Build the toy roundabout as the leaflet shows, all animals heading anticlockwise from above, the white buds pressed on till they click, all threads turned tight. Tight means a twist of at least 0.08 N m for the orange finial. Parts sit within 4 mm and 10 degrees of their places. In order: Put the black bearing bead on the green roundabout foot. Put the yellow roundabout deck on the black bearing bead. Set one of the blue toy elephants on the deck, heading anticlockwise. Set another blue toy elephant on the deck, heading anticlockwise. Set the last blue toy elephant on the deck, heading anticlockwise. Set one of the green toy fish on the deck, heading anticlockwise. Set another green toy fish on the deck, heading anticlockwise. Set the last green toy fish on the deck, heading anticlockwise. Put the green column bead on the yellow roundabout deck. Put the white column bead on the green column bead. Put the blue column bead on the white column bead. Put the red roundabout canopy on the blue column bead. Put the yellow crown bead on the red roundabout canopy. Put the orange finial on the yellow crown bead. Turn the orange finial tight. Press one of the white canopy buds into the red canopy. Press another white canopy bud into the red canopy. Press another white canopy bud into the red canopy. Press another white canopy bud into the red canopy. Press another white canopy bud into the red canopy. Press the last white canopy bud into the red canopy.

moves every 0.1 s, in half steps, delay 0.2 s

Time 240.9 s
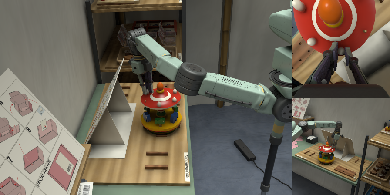C532 R492681562511599488427500432016e532632493

R501490498
R501490498
R500492500
hold
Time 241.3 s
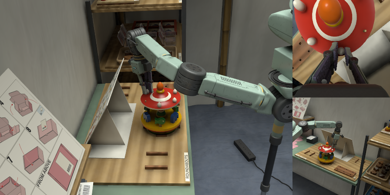C532 R492680562511599488427500432016e532632493

hold
R501498498498500499516
hold
hold
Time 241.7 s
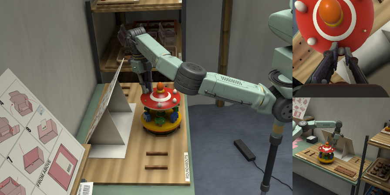C532 R492680562511599488427500432016e533632493

hold
hold
hold
R499498502
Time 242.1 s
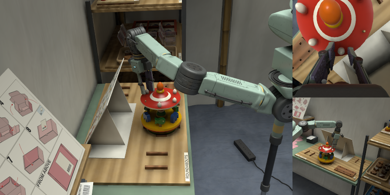C532 R492680562511599488427500432032e533632493

R499480506
R502462514502496501500
R517464542501478503500
R533478573500458504500
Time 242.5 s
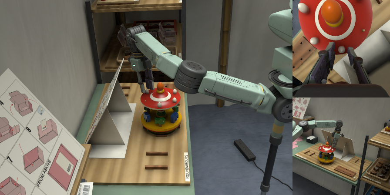C532 R492677563512599488427500432032e533631494

R545490592502448505500
R552498598504444506500
R553504598502442505500
R553510600503438504500
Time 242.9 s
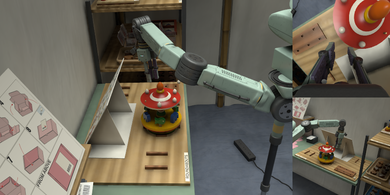C532 R500672579511599492452499412032e535628504

R552520598503438504500
R550532597504438502500
R549544594504440502500
R547552589504440500500
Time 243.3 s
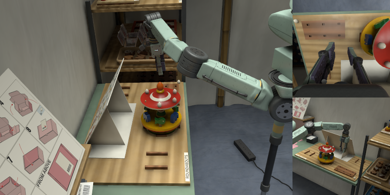C532 R511675601510599499496499400032e537628517

R544560582504442500500
R542564581504442497500
R542566581504442497500
R542570581504440497500
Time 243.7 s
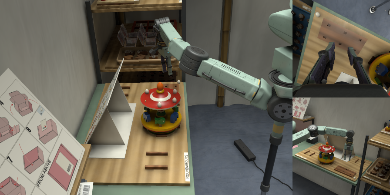C532 R521687620509599505540501408032e540632529

R543568580504442496500
R539564578504444496500
R532554565504452496500
R525540548504466497500
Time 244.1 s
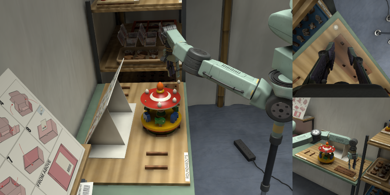C532 R530702638509599511575501434032e545639541

R514526530504478497500
R506512514503488499500
R502506505
hold
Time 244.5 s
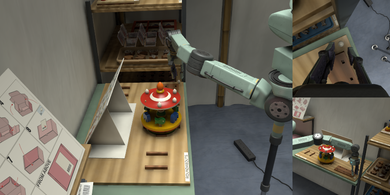C532 R535710647508599515588500453032e549645550

hold
hold
R501518503
R503538508500502500500
R502542510
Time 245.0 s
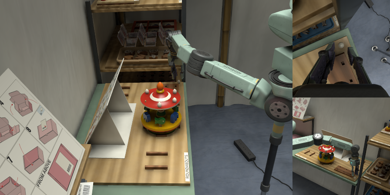C532 R535710648508598515589500454032e549645550

R502532505
R501518503
hold
R502500501
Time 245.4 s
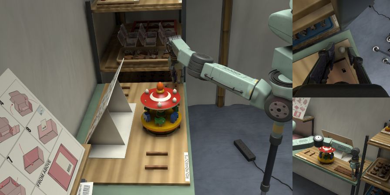C532 R536718649508599515588500453032e550650552

hold
R500500500500500500477
hold
R500500500
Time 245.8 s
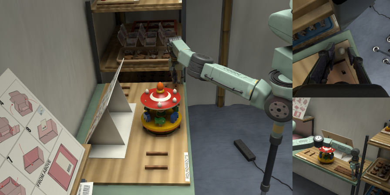C532 R536719649508599515588500453032e550650552

hold
hold
hold
R500496500
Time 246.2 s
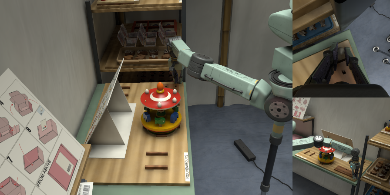C532 R536719649508599515588500453016e550650552

R498480499
R496460494
R483450471500502500500
R468450448500506500500
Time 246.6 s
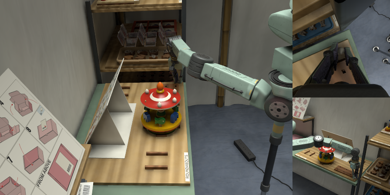C532 R536717649508598515588500453016e550649552

R455454428500508500500
R450456417498510499500
R446456412498512499500
R446458412498512499500
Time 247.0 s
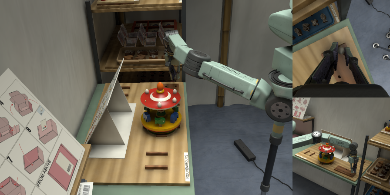C532 R530706639508598516587501450015e544642542

R446458412498510499500
R446458412498510499500
R445458410498510499500
R447458413498510499500
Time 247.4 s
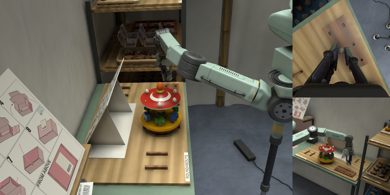C532 R518697620509599514582501443015e537635524

R448458416498510499500
R446458412500510500500
R447458413500510500500
R446458412498510499500
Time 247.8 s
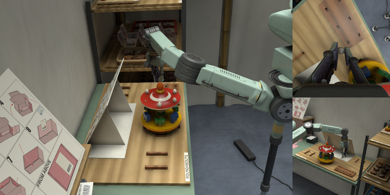C532 R506687601510599513578500437015e534630509

R446458412498510499500
R446458412500510500500
R448458411500510500500
R451462410498510499500
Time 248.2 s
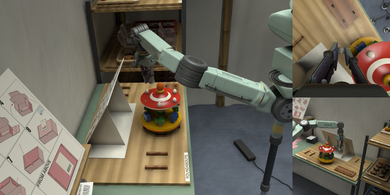C532 R495678581512599512573500431015e534627497

R463474405498512499500
R478488402500514500500
R506510411500512500500
R528530427498512499500
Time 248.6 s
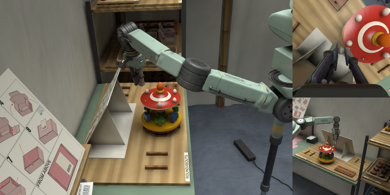C532 R485670561513598512567500425015e535626486

R532530454
R524522474500504500500
R514512489
hold
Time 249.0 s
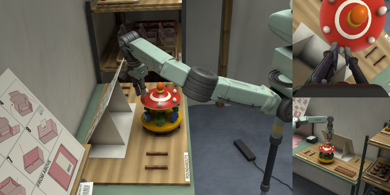C532 R489674545513599510560500420015e538625470

hold
hold
R499502497496500500500
R500504496493500501500e496508504
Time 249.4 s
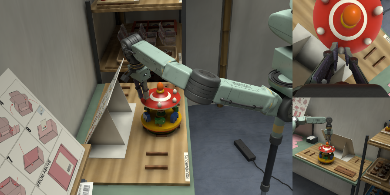C532 R490676544513599510560500420015e539626467

R501506498e493516501
R500510500499500502500e493518496
R500510500e495514497
R500510500
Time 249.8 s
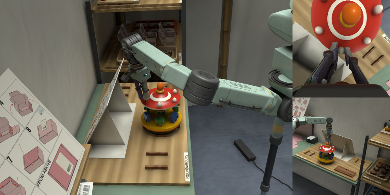C532 R490677543513599507560498420015e538627468

R500510500
R500510500
hold
hold
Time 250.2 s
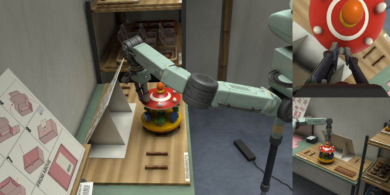C532 R490679543512599507560498420015e538629467

hold
R500506500
R500512500
R500514500
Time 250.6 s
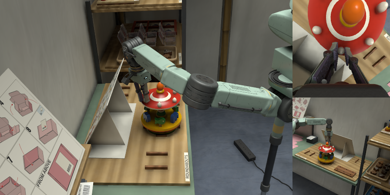C532 R490680543512599507560498420015e537630467

R498514499
R498516499
hold
hold
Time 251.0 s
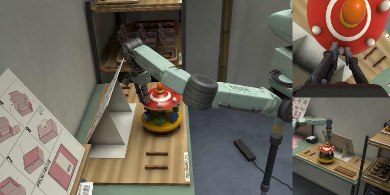C532 R490681543512599508560499420016e537630467

R498502499
R498492499
R500490500
hold
hold
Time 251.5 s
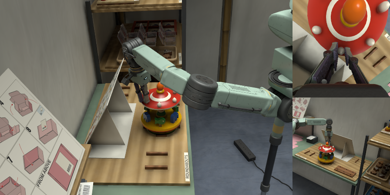C532 R490680543512599507560498420015e537630467

hold
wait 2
R500498500500500500540
R500498500500500500540
R500500500500500500540
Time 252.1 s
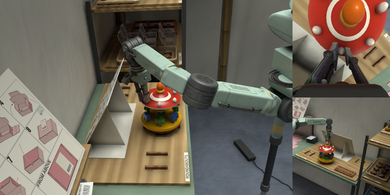C532 R490680543512599507560498420015e538630467

R500502500500502500538
hold
R500500500
hold
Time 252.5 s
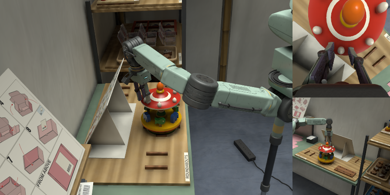C532 R490680543512599507559499419038e538630467

hold
R498494499
R497476496
R500458487
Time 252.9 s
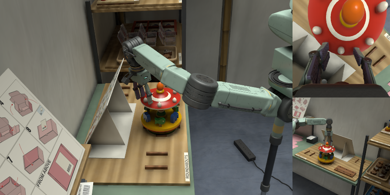C532 R490680543512599507559498419060e537630467

R512452463498500504500
R522454437496500504500
R531458420495500506500
R536460411496500509500e542490420
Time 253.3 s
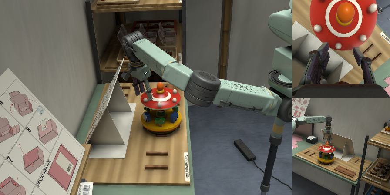C532 R491672539511599506559499419060e540626465

R537462409496500509500e542504420
R533466412495500506500e546496431
R530468423495500506500
R525474441496500504500
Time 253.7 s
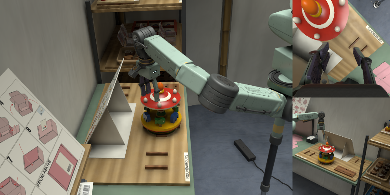C532 R499663521504600503559500419060e550622449

R515484461
R508492479
R504498493498500499500
hold
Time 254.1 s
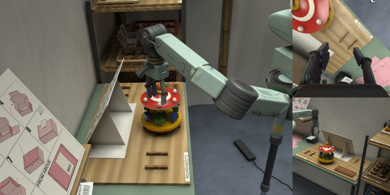C532 R504657507500600501559500420060e559620439

hold
hold
hold
hold
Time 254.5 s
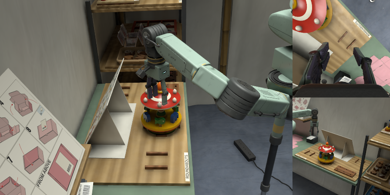C532 R505657506501600500559499420060e559620439

hold
hold
hold
hold
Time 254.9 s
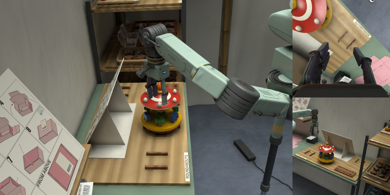C532 R505657506501600500559499420060e559620439

hold
hold
hold
hold
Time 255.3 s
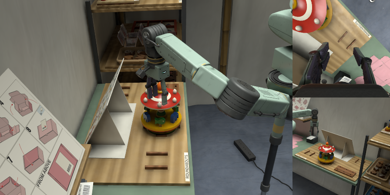C532 R505657506501600500559499420060e559620439

done
